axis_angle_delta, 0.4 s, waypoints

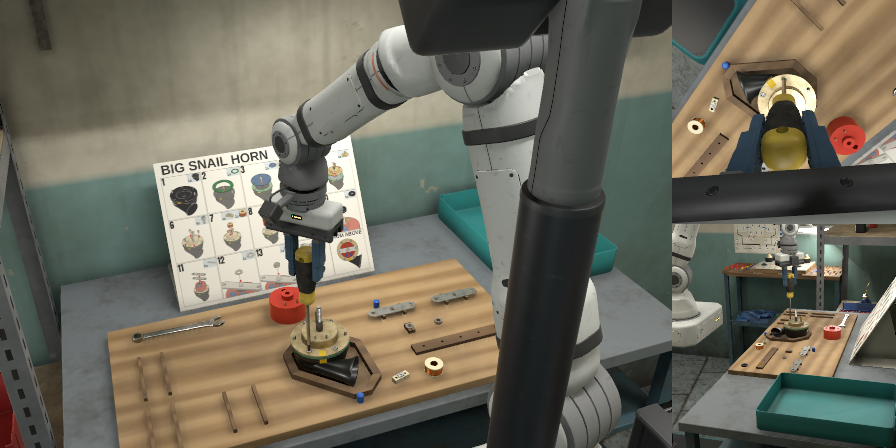R 484 155 1095, -1 1 -100, 70 71 0, 31. Base. Camera -400 420 1704, 82 -29 -50, -34 -94 -1

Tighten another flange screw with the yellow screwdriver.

position: 0.1 0.0 -0.2; rotation: 0.01 0.00 -1.00 56.6; gripper: 2.2
base: 0.0 0.0 0.0
